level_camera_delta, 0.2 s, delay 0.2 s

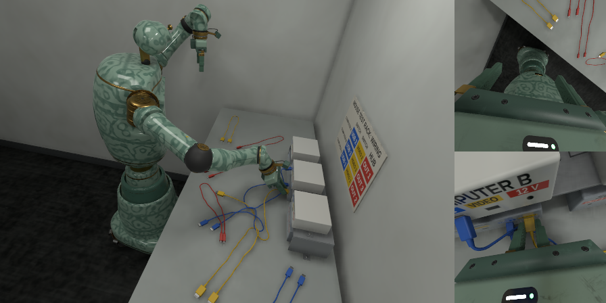R 297 756 751, 62 78 -10, -20 3 -98, 20. L -102 399 1209, 0 100 0, 18 0 -98, 110. Base. Camera 793, 4 60 80, 100 -7 0

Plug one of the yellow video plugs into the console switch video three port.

R497502500500500499480 L503501500500500500500 B501500501
